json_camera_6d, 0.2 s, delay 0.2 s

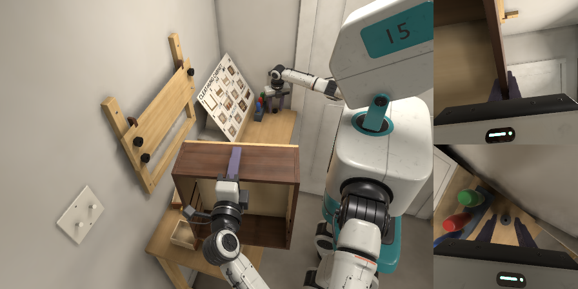R 337 -203 1595, 10 62 77, 99 -17 1, 50. L 54 26 740, 18 -71 68, -12 -70 -70, 12. Base. Camera 1040, -11 -70 -70
{"right": {"position": [0.337, -0.203, 1.595], "rotation": [-0.137, -0.762, 0.633, 0.985, -0.171, 0.008], "gripper": 0.050}, "left": {"position": [0.054, 0.026, 0.740], "rotation": [-0.978, -0.044, 0.205, -0.115, -0.704, -0.701], "gripper": 0.012}, "base": [0.000, 0.000, 0.000]}

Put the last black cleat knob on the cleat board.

{"right": {"position": [0.339, -0.198, 1.602], "rotation": [-0.137, -0.765, 0.630, 0.986, -0.167, 0.012], "gripper": 0.010}, "left": {"position": [0.055, 0.024, 0.737], "rotation": [-0.978, -0.045, 0.205, -0.116, -0.697, -0.708], "gripper": 0.000}, "base": [0.000, 0.000, 0.000]}
